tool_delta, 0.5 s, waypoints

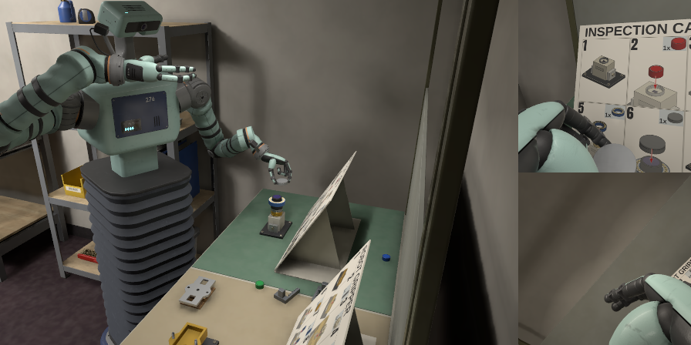R -182 127 941, 69 -5 72, 71 22 -67, 81, tips 13 -10 103, 18 89 104, 3 90 105. L 84 577 1329, 17 76 -62, -97 1 -25, 23, tips 13 -14 105, 13 -61 105, 5 -38 53. Base. Camera 1589, 0 38 92, 100 0 0

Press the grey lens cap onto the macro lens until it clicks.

R500500499 L504536510499500499486t500496499i500504499m500501503
